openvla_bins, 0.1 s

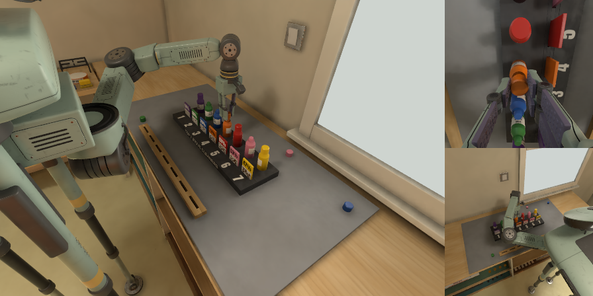R 21 -138 887, -2 77 64, -84 34 -43, 25. Base. Camera 606, 2 -77 -64

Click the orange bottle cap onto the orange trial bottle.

128 130 130 128 128 128 36 128 128 128
